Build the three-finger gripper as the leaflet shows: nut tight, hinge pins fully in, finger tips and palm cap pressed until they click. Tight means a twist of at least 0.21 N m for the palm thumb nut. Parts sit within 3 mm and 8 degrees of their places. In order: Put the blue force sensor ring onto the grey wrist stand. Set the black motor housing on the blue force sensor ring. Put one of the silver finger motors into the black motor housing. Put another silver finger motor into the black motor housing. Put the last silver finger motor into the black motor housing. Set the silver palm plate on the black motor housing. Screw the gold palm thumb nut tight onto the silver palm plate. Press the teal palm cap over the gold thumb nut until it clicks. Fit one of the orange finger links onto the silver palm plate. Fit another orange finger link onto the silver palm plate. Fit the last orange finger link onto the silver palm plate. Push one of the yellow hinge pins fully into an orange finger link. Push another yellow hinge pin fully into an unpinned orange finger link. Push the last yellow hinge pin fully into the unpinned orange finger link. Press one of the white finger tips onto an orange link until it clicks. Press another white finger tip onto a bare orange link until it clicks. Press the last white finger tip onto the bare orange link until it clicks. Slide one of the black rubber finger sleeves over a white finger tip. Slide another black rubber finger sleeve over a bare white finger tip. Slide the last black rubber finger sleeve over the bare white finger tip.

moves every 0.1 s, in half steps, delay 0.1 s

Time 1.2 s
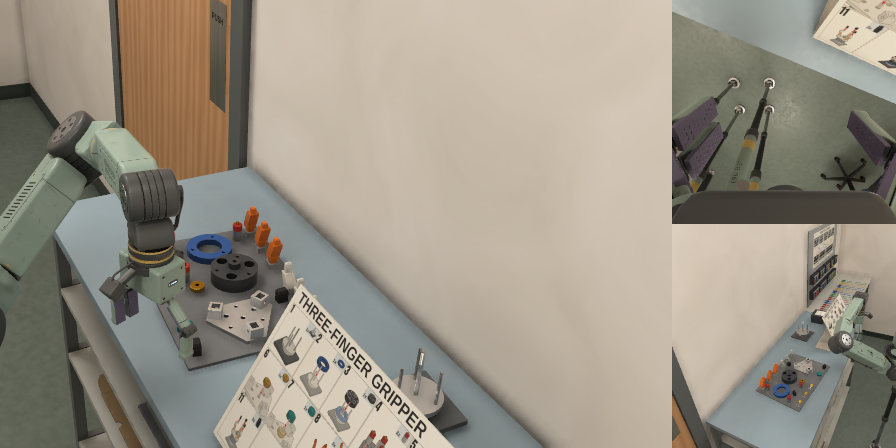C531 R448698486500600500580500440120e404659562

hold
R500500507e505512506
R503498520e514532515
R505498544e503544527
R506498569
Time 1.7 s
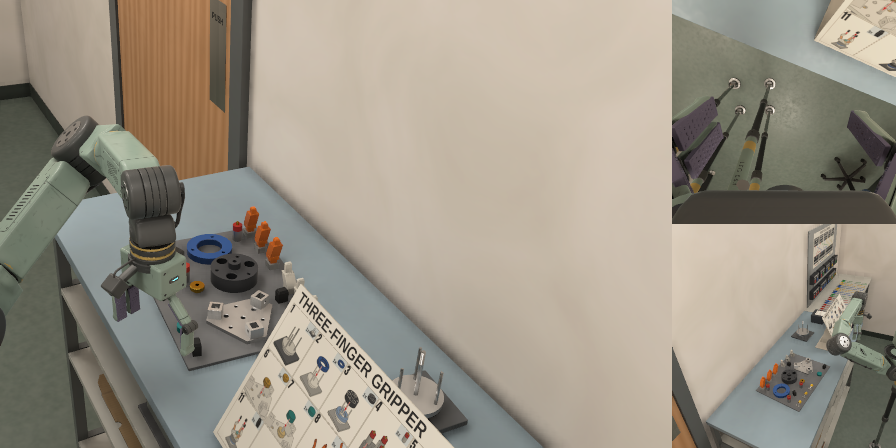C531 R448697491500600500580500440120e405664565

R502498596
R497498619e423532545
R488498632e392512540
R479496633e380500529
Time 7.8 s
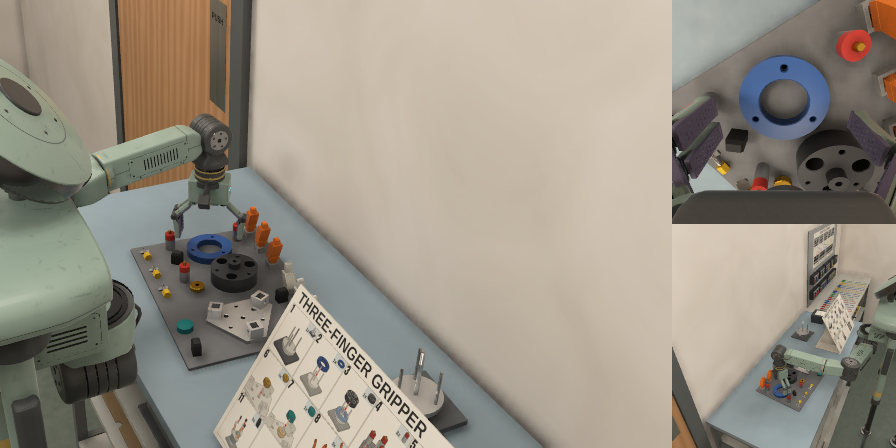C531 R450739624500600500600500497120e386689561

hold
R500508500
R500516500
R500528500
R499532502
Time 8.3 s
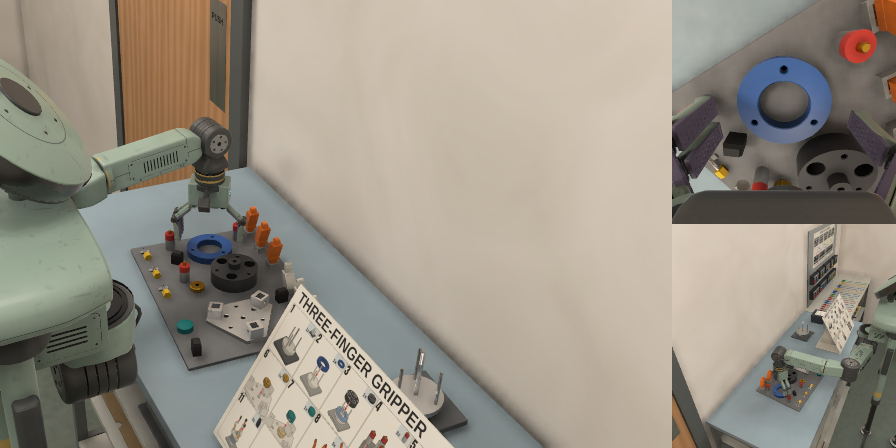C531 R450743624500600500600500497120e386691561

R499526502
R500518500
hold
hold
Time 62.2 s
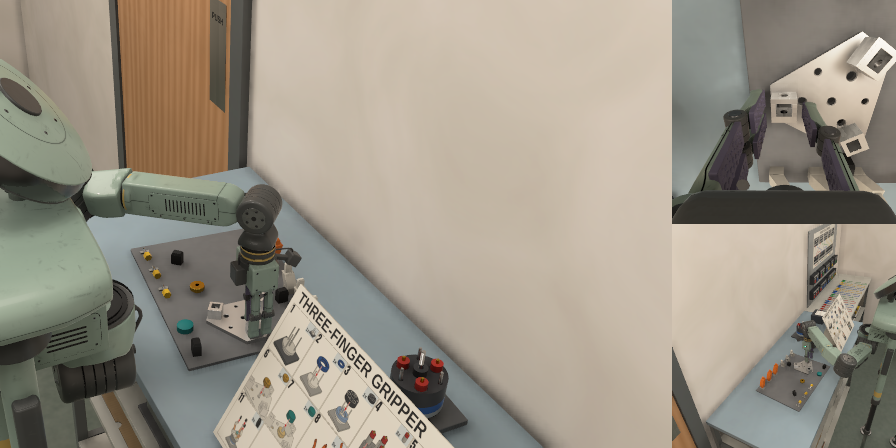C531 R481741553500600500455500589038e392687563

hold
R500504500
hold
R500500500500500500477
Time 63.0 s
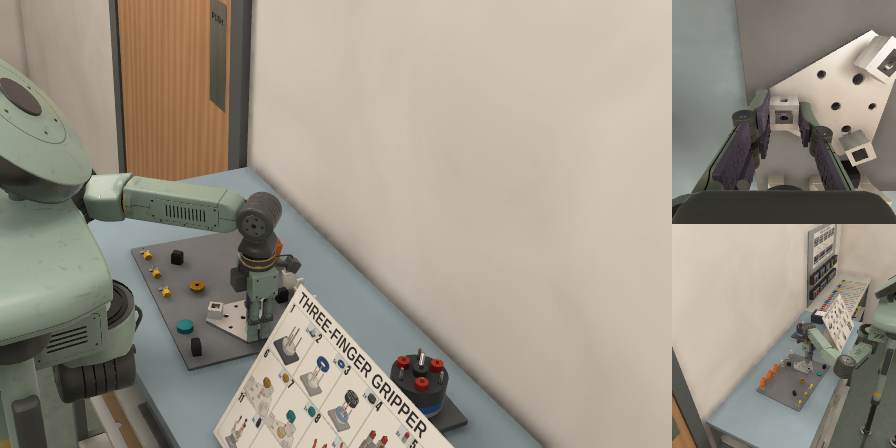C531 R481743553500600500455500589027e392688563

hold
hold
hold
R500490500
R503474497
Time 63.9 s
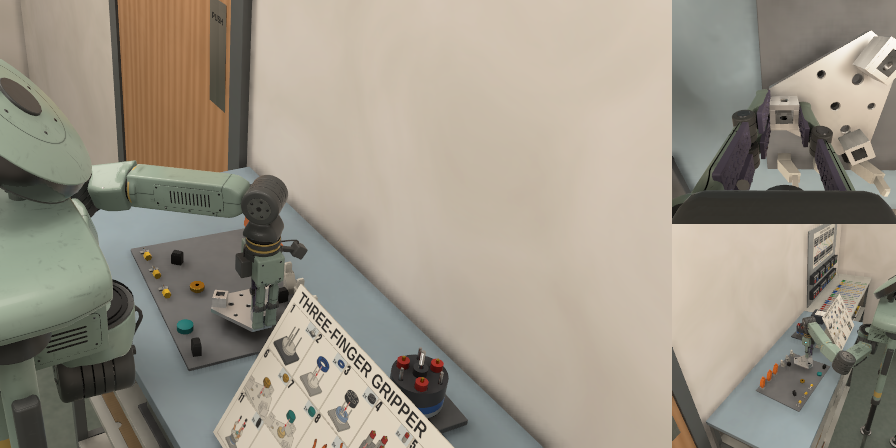C531 R487730549501600500456501590027e398681563

R591434434501518502500
R597450429500520500500
R602458425501522498500
R602462425501524498500
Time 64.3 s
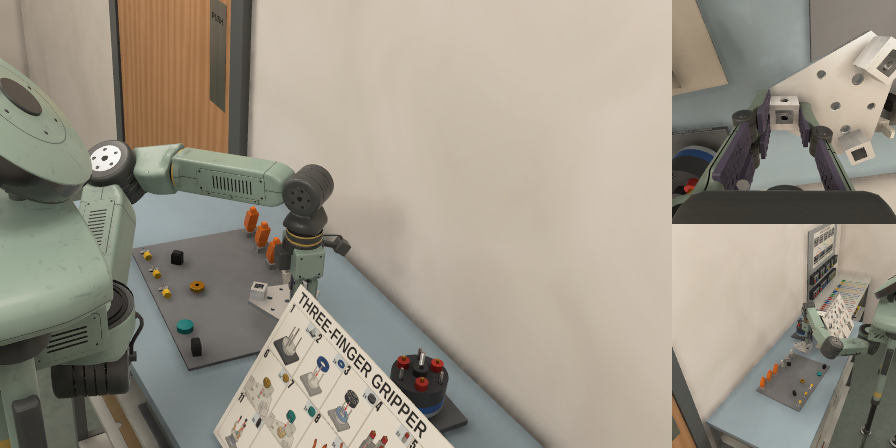C531 R507718534499600500470500595027e423671564

R602464425501524498500
R601464427501524498500
R604462425502524499500
R604462425502524499500
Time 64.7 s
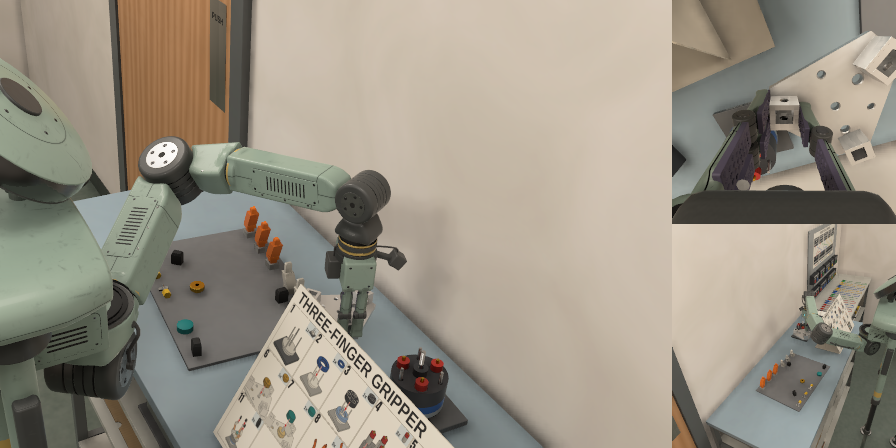C531 R528711518499600500487500599027e449666558

R599464428501522498500
R594468433501518498500
R583474442501514496500
R570482449503512497500
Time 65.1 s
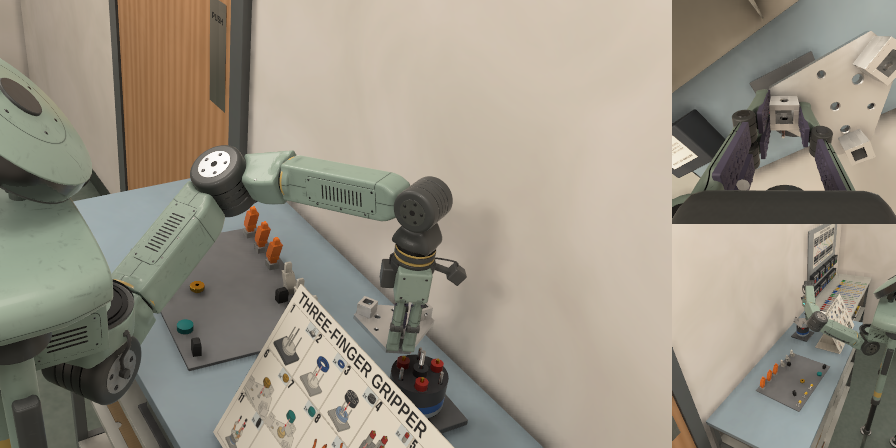C531 R548704504499600499501501600027e471663546

R549502466
R533520480
R516528494501500498500
R504522499
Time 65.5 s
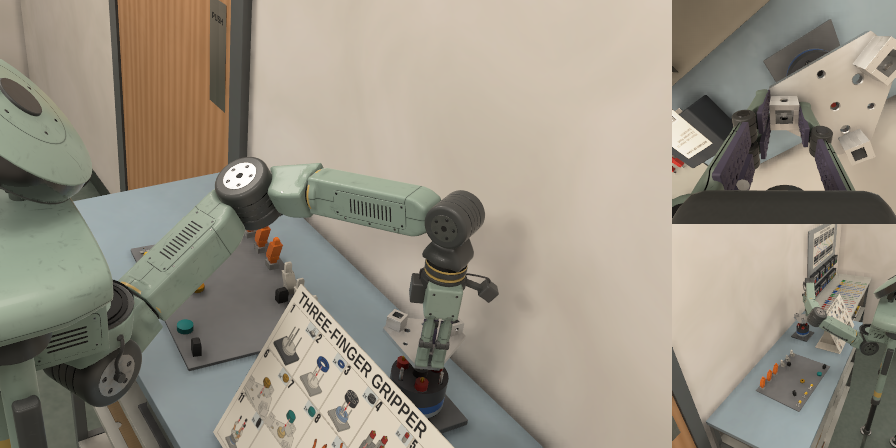C531 R556707498500600500504500600027e478665541

R500512500500500500500
hold
R499498502
hold
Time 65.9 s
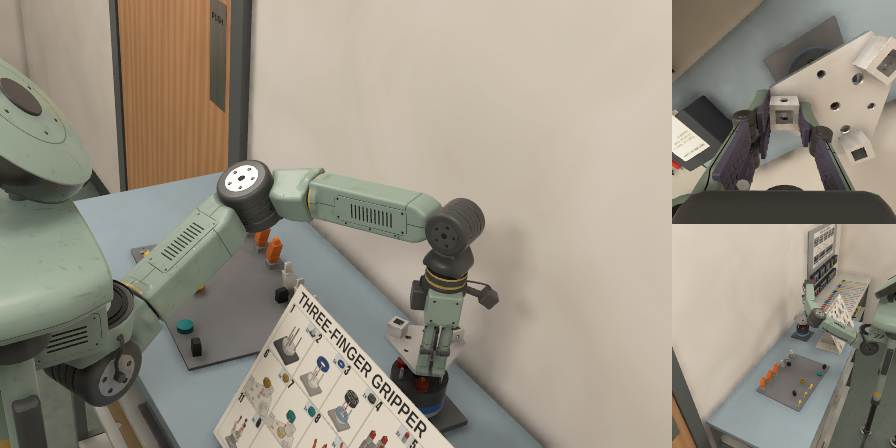C531 R556709498500600499504501600027e478666542

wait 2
R498502499504500499500
R498508499506500500500
R498512499
R500512500
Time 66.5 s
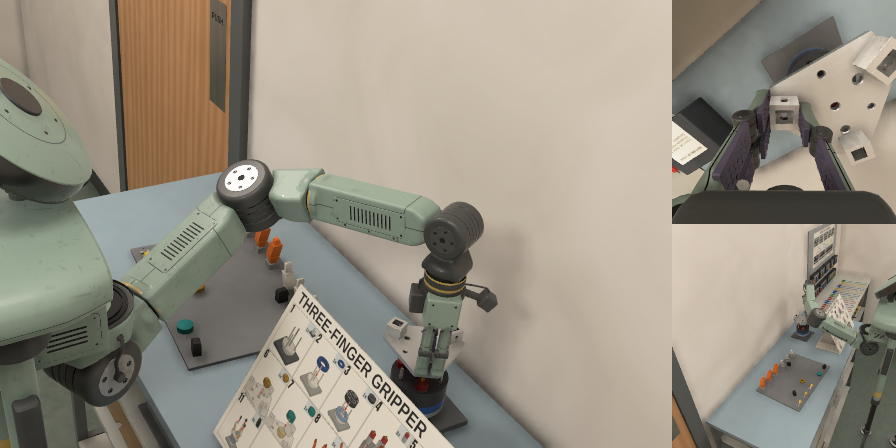C531 R555710498500600502504498600027e478666542

R500516500
R500520500
R500530500
R500534500
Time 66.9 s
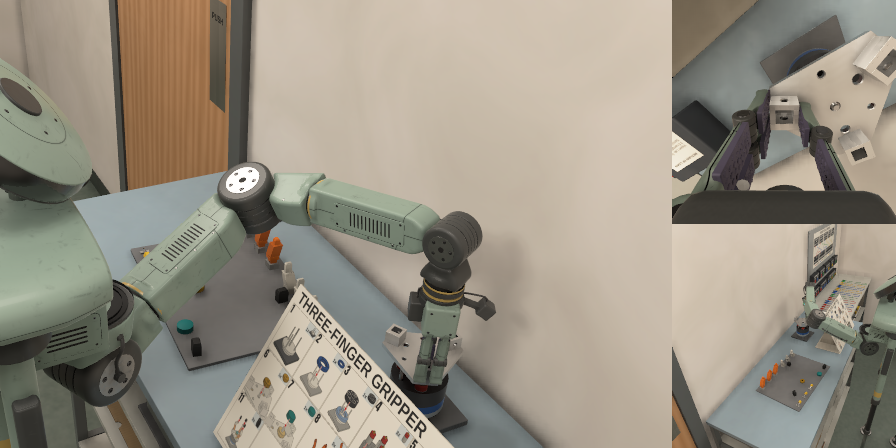C531 R556715498500600502504498600027e478668543

R500530500
R500516500
R499506502
hold
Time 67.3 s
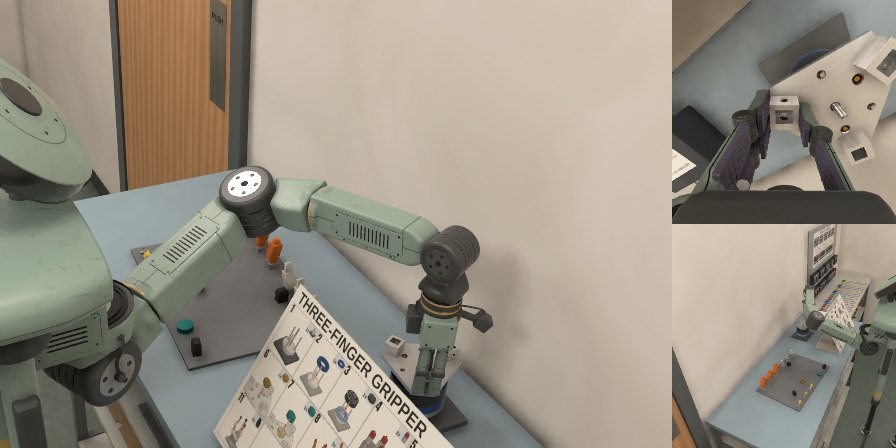C531 R556720498501600502504498600027e479669544

hold
R500502500500500500510
R500502500500500500507
hold
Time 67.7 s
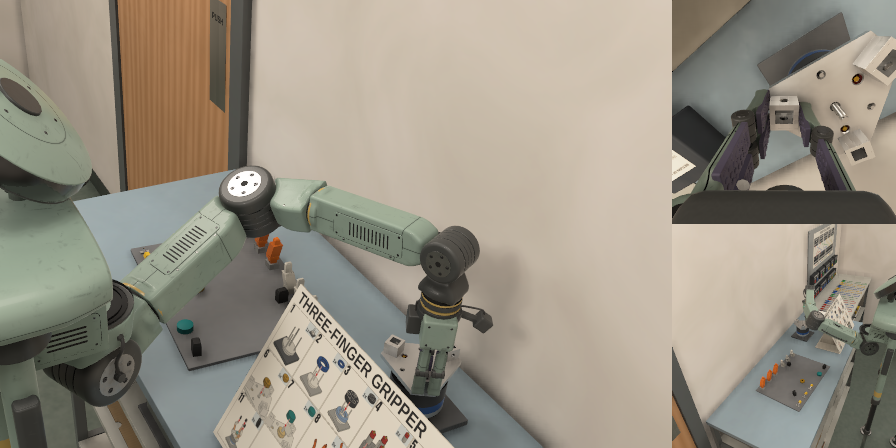C531 R556720498500600502504498600034e479669544

hold
R498494499
R500482500
R497464503
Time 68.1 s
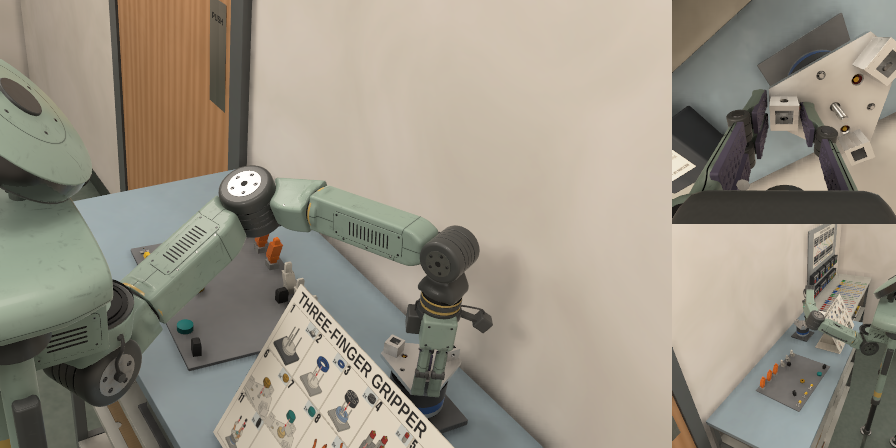C531 R555718498500600502504498600034e478669544

R490448507
R471450523500498500505
R446472545
R424492566500498500500e420502557
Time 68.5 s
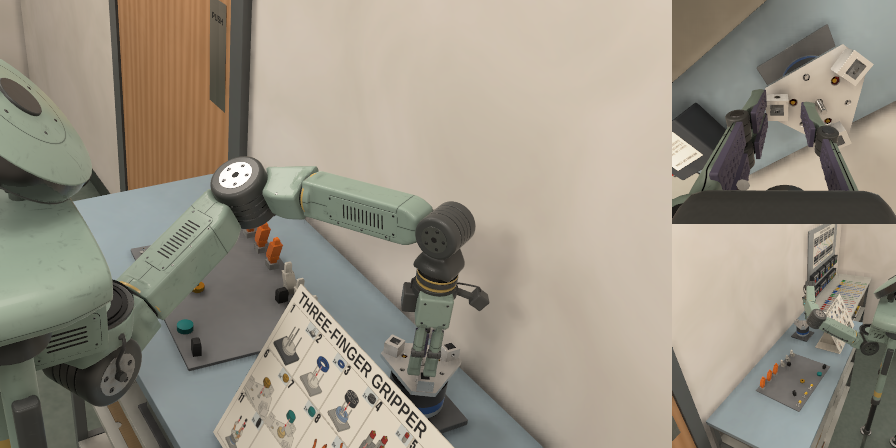C531 R550710503501600502504498600039e472665546

R406510578498496501500
R397518586
R397520586499496502500
R395522587499494502500
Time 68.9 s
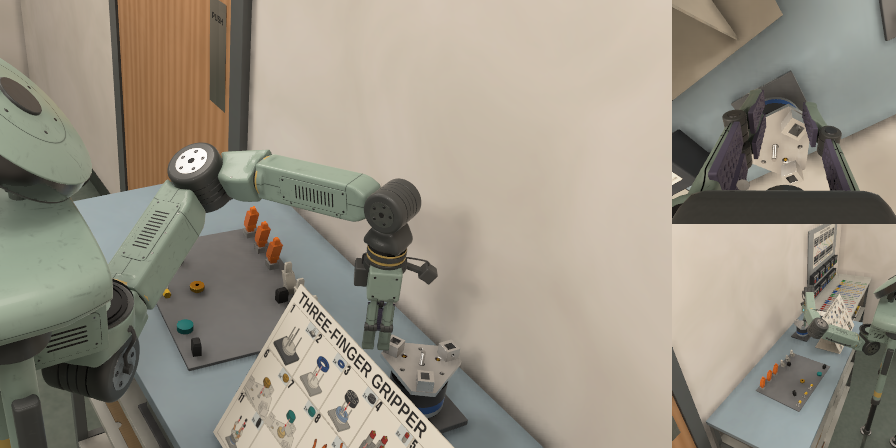C531 R529712520501600501501498600039e449668559

R397520586
R397520588499496502500
R397520586499494502500
R395522585499494502500
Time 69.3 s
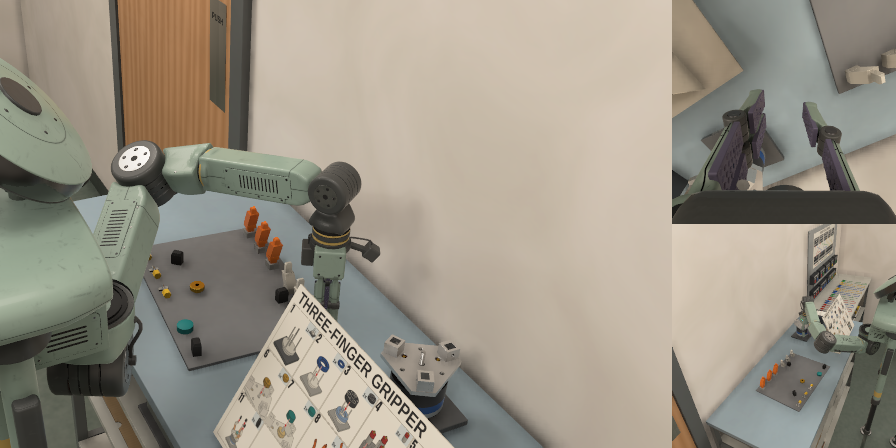C531 R508716538501600501497499600039e423674565

R395522587499496502500
R397520586499496502500e382520484
R395520587499494502500e382506469
R395520587499494502500
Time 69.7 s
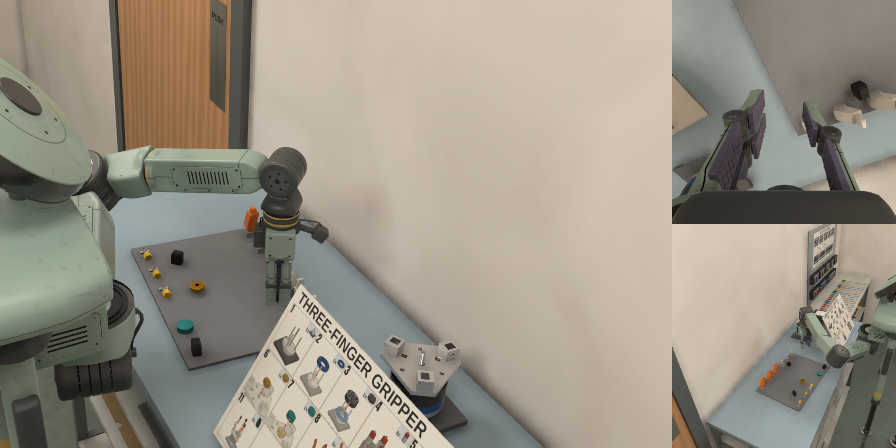C531 R486721556501600501494499600039e397679562

R397520586499496502500e402514462
R397522588499496502500e409502454
R397520586499496502500e419506455
R403522579502496501500
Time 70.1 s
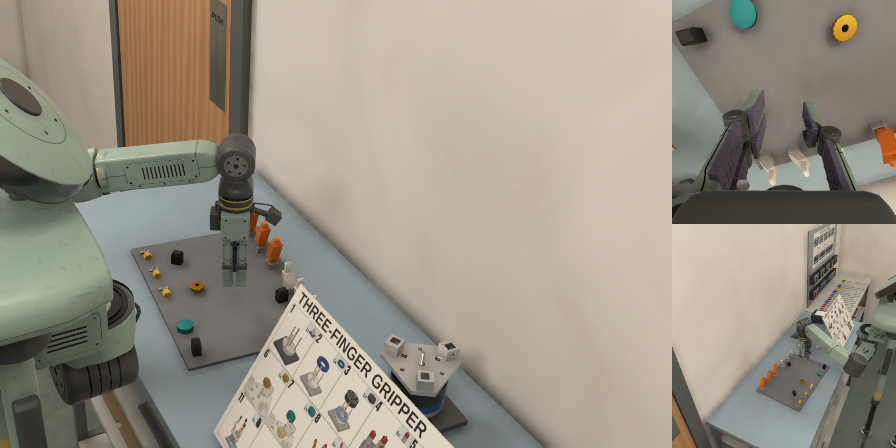C531 R464725574500600500491501600039e378681554

R416530572502496501500
R437538553e464498471
R459546534e477492479
R479542517e486504490
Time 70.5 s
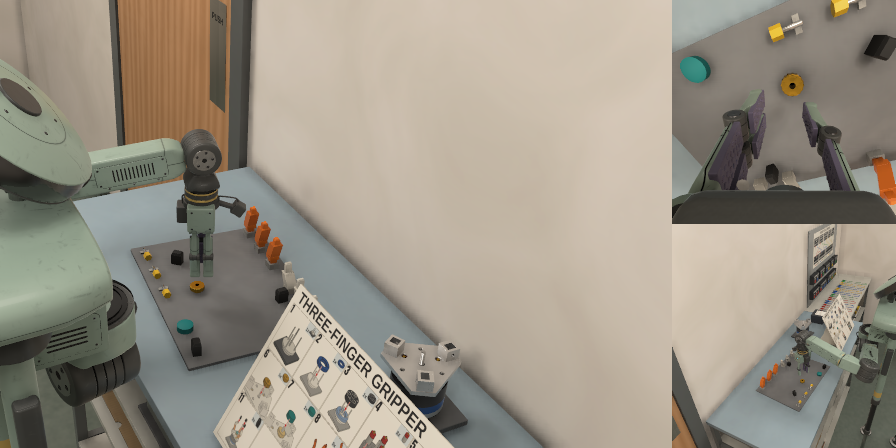C531 R450733586500600500489500599039e369684548

R492534508
R498520501
hold
hold
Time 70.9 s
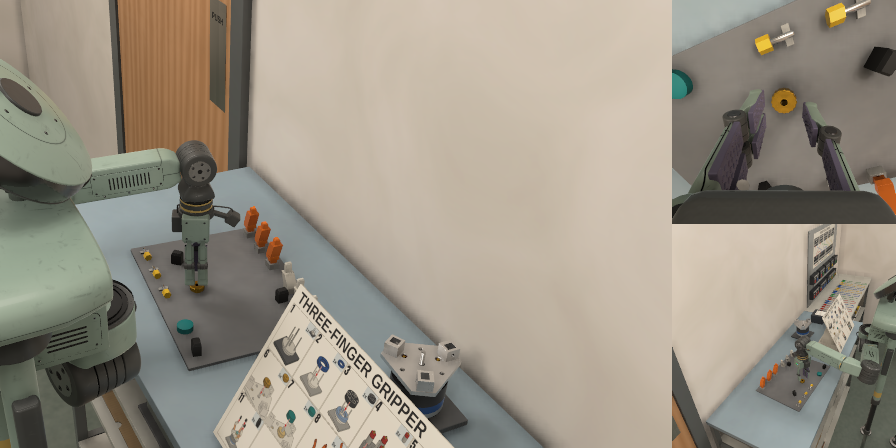C531 R449737587500600500489500599039e367686548

hold
R500508500
R502516501
R501526502
R499532502
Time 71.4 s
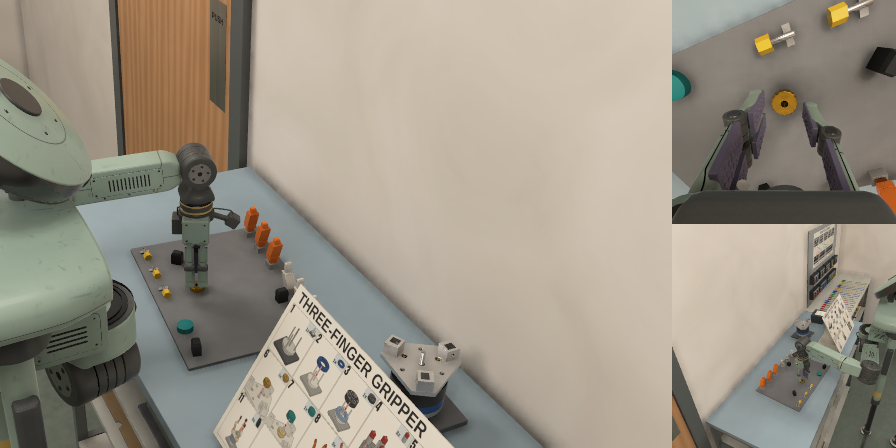C531 R449740587500600500489500599039e367687548

R500528500
R501518498
R500508500
hold
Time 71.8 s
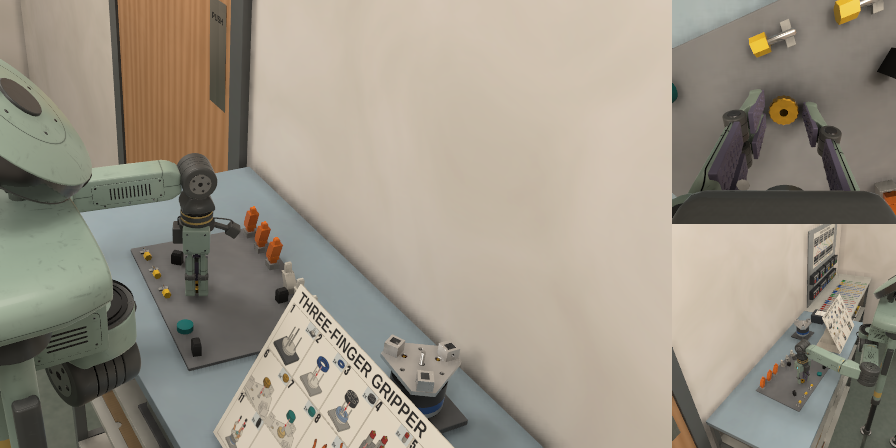C531 R449745587500600500489500599039e367689548

R500500500
R500500500500500500478
hold
hold
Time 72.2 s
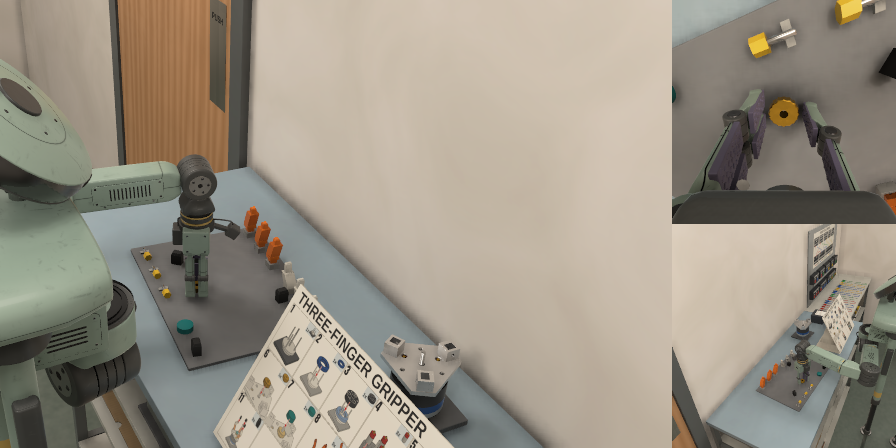C531 R449745587500600500489500599035e367689548

hold
hold
hold
hold
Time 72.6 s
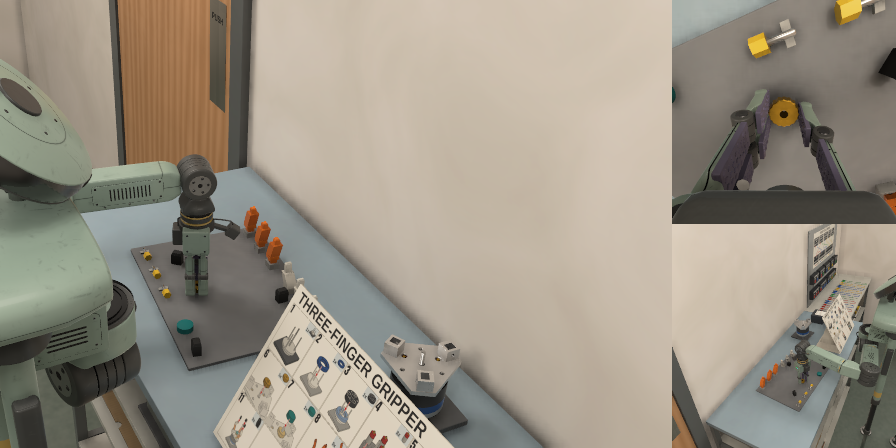C531 R449745587500600500489500599028e367689548

hold
R501488498
R505472497
R520452487500498500500
R539440473500496500500
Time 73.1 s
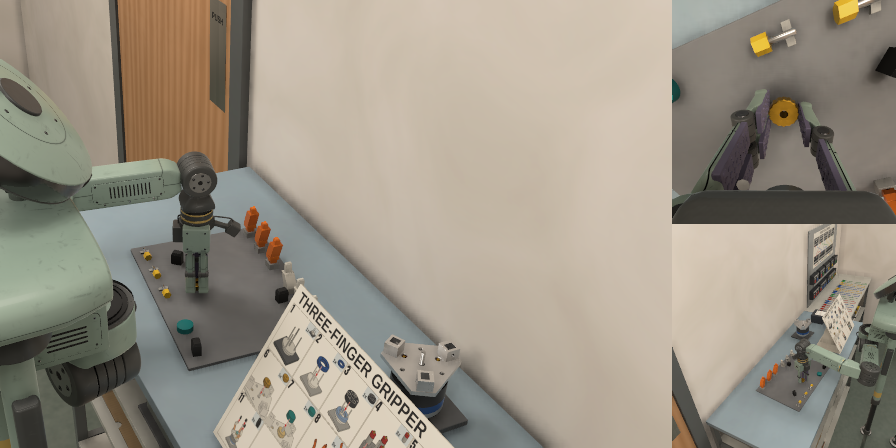C531 R449741587500600500489500599028e368686548

R567440452499490502500
R591450436499486502500
R608460426500484500500
R611466423501482498500
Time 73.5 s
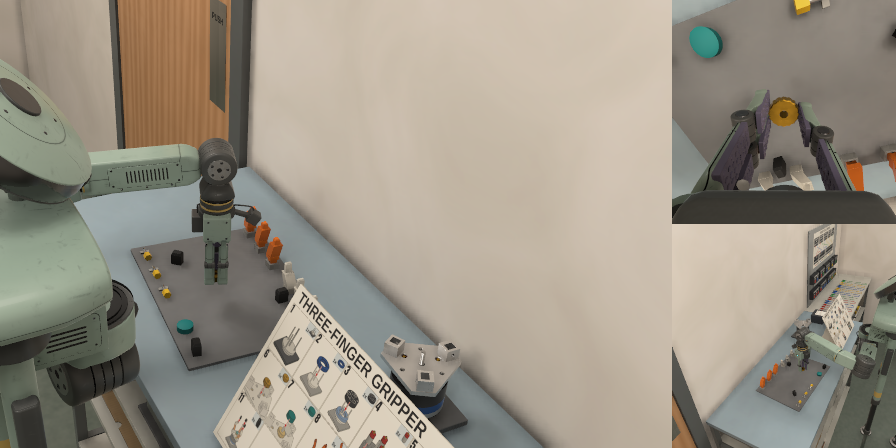C531 R465729576499600501481499598028e380676554

R611468421499480498500e590468533
R611468423499480498500e599486538
R611468423498480499500e607484532
R608470424500478500500e616494530
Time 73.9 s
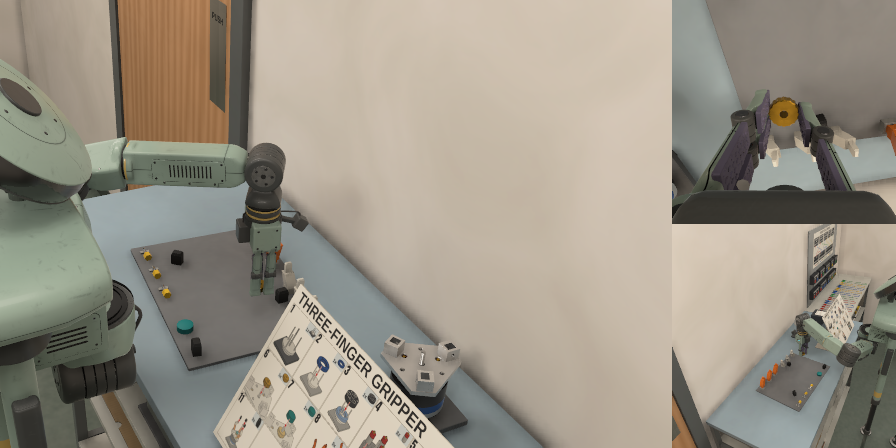C531 R488723560500600500468499595028e401671561

R611470423501478498500e619488519
R611470423501478498500e625494512
R608470424501478498500e626494502
R608470424501478498500e622484486
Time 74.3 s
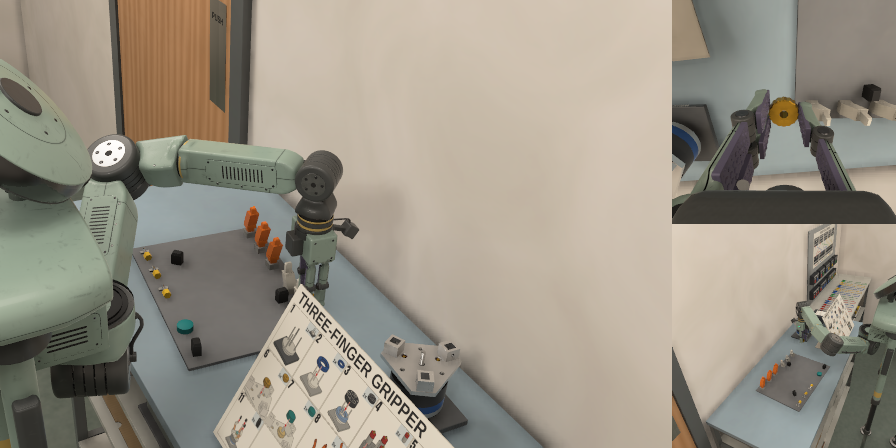C531 R511716543499600501453499588028e428669563

R611468423501480498500e628492480
R608468424501480498500e628500471
R608470424501482498500
R603472429501484498500
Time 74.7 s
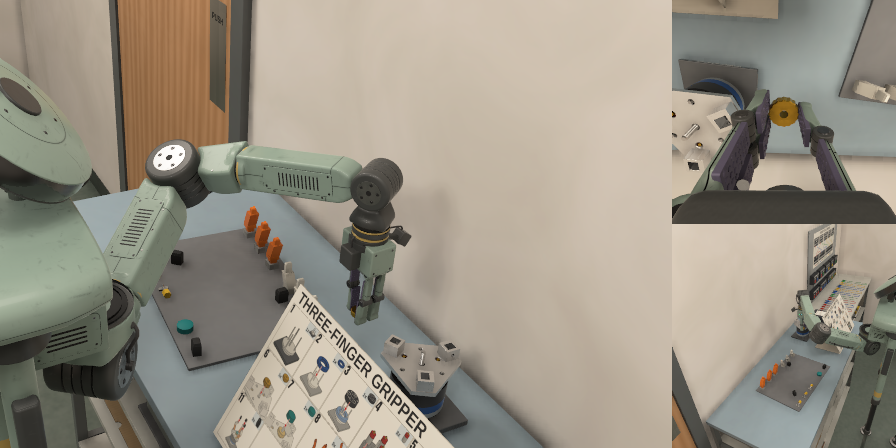C531 R534710527499600501440499580028e455667557

R592474436501486498500
R577484447501488498500
R554506463
R538524475
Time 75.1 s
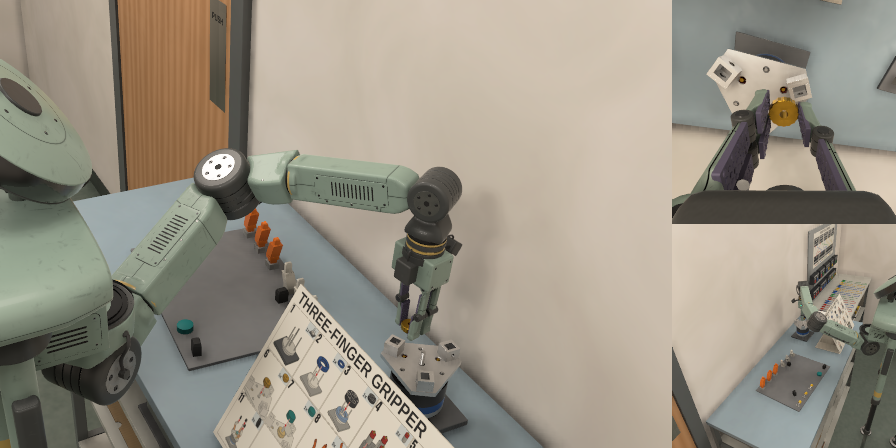C531 R552705514499600501433499574028e472665546

R519530491
R507524498
R499512502
R498504501
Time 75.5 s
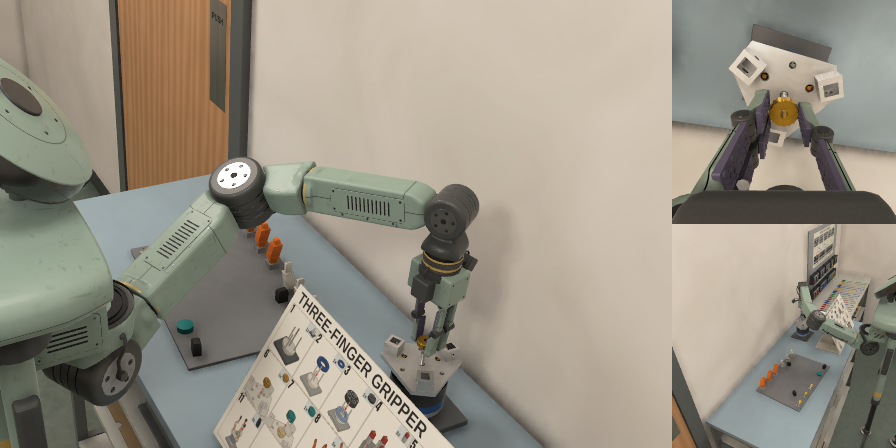C531 R556711512500600501433499574028e474667546

hold
hold
R499504502
R501510502501500498500
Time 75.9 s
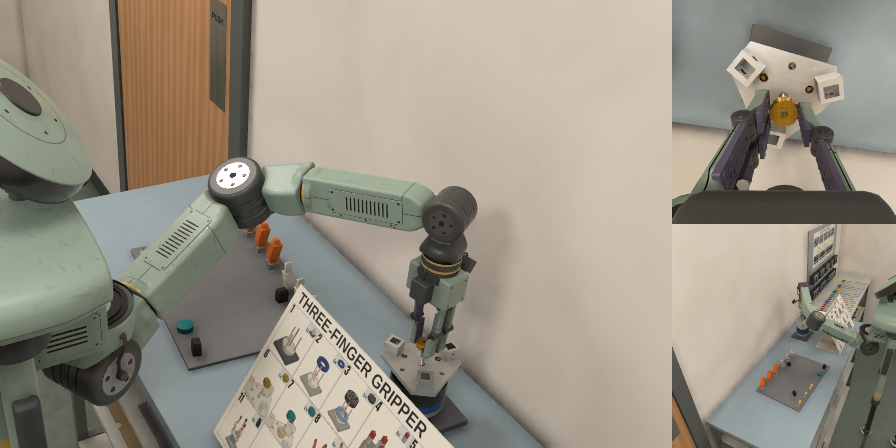C531 R556711512500600501433499574028e474667546

R501512502
R500514500
R500522500
R500534500
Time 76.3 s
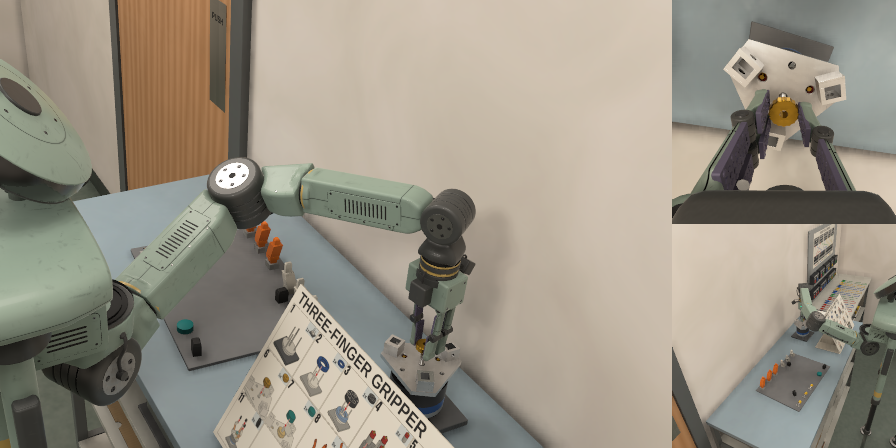C531 R556712512501600501433500574028e473667547

R500540500
R499536502
R499512502
hold
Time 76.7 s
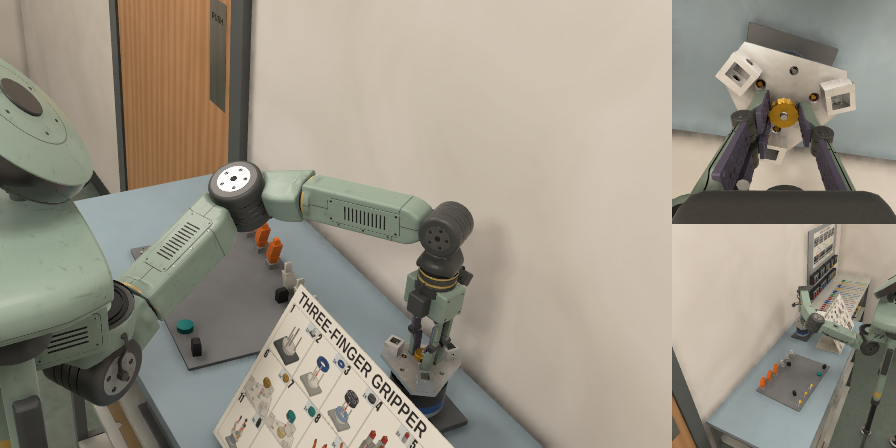C531 R556718512501600501433500574028e473670548

hold
R501500502499500502500
R501498502498506501500
R501498502498544499500
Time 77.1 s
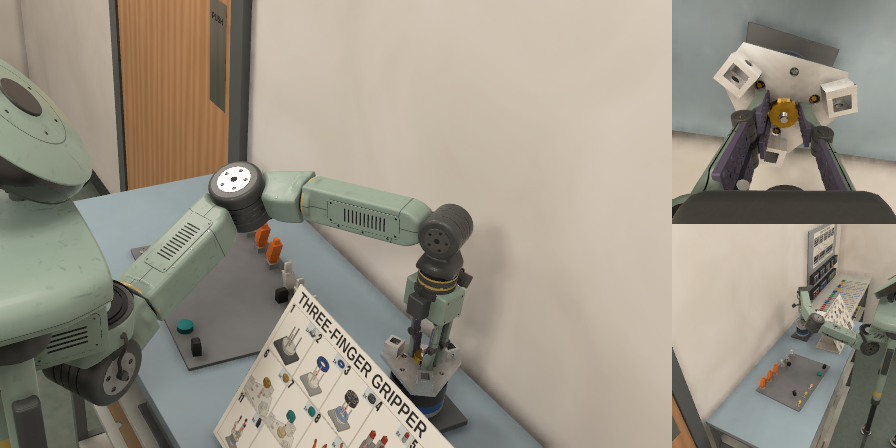C531 R556719512500600500433500574028e474670548

R501498502500588500500
R501498502500610500500
R501498502500614500500
R501498502500616500500
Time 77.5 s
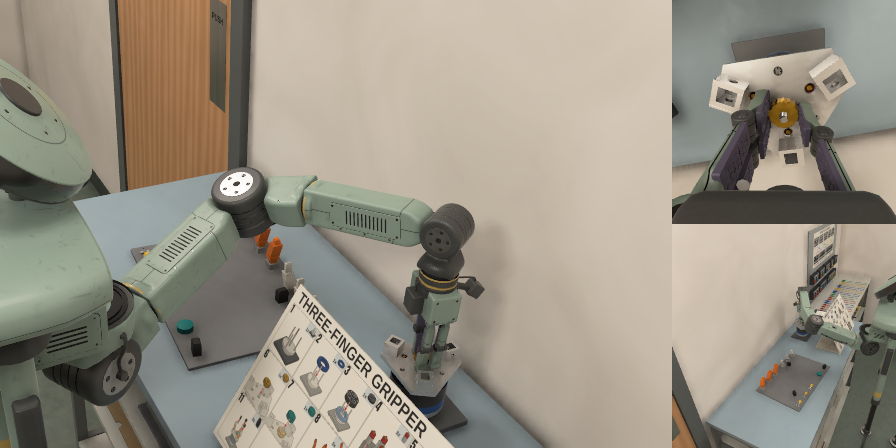C531 R556719512500600500488500599028e475675549

R501498502500616500500
R501498502500618500500
R501498502498616499500
R501498502500616500500e501510502
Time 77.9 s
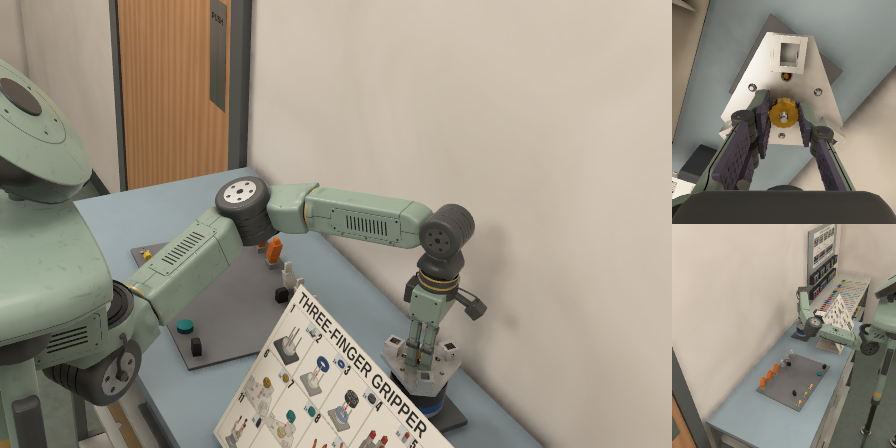C531 R556719512500600500566500575028e477680550

R499498502500614500500e498500501
R501498502500616500500
R501498502500614500500e502504501
R501498502500616500500e496490499
